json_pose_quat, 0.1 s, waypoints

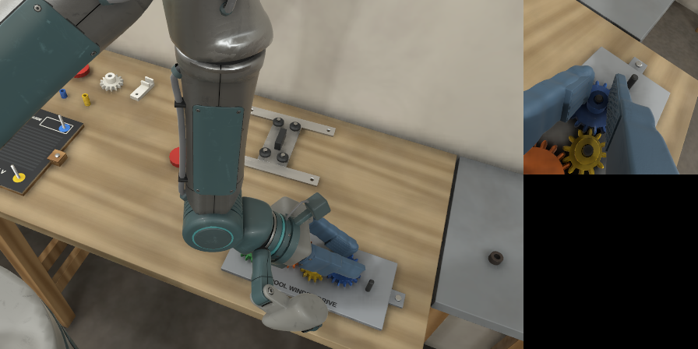R 462 -329 38, 43 -69 -58, -85 -53 0, 18. Camera 84 -362 685, 55 29 -78, 51 -86 4
{"arm": {"position": [0.462, -0.329, 0.038], "rotation": [0.222, 0.777, -0.430, 0.402], "gripper": 0.018}}

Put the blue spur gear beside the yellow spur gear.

{"arm": {"position": [0.461, -0.330, 0.040], "rotation": [0.226, 0.775, -0.435, 0.399], "gripper": 0.033}}
